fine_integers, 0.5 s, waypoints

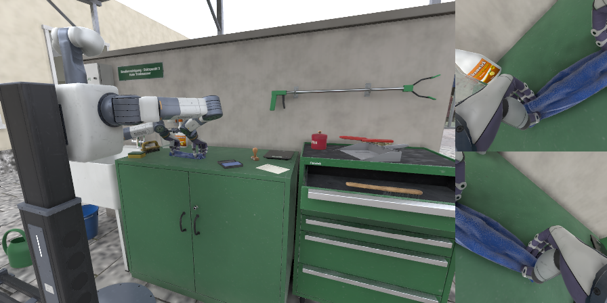R 649 -167 21, 3 0 -100, 99 -12 3, 26, tips 15 22 124, 21 63 126, 4 63 125, -12 62 122, -28 61 109. L 669 23 21, 3 -1 -100, -99 13 -3, 21, tips 15 -26 125, 21 -61 125, 4 -62 125, -13 -61 122, -28 -68 110. Base. Camera -532 -837 340, 91 36 -22, 36 -93 -2
64852,-16657,2124,23367,20621,381,2637,1525,2158,12430,2101,6340,12562,419,6251,12488,-1229,6190,12174,-2783,6075,10899,66882,2327,2132,-20567,23504,-400,2074,1548,-2595,12453,2075,-6090,12544,416,-6246,12465,-1263,-6130,12166,-2770,-6781,10961,0,0,0

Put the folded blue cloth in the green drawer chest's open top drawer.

64779,-16687,1537,23407,20652,350,1767,1516,2077,12441,2104,5212,12532,421,5414,12504,-1231,5173,12191,-2750,5110,10905,66872,2384,1817,-20588,23522,-321,0,1541,-3286,12459,2083,-5051,12559,417,-5357,12561,-1268,-5103,12184,-2782,-5625,10963,0,0,0
